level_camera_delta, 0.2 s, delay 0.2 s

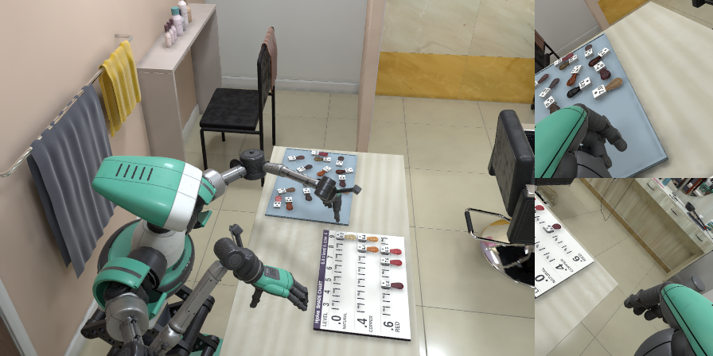R 5 1019 838, 1 100 1, 99 -1 10, 96, tips 15 -12 123, 21 106 124, 4 106 125, -13 107 122, -28 104 102. L 233 1281 1454, 16 99 -5, -17 -2 -98, 30, tips 15 -16 124, 15 -77 125, 6 -43 74, -10 -40 65, -22 -39 59. Base. Camera 2191, -1 61 79, 100 2 0

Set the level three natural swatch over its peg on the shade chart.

R500500500t500500500 L498498599503499508499t500500500i500500500m500500500r500500501l501500501 B500500500
